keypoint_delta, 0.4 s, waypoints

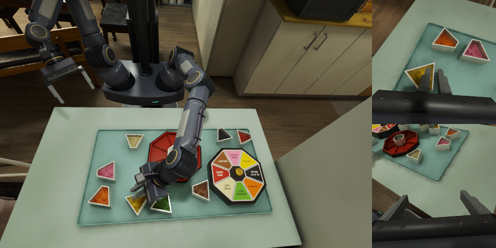R -370 567 475, 50 68 -54, -78 7 -62, 110. L -103 638 123, -63 74 -22, -34 0 94, 14. Base. Camera 1479, 9 84 53, 99 -10 0

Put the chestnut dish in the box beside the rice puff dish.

R500500500500500500500500500 L500516500505499486496499512 B500500500
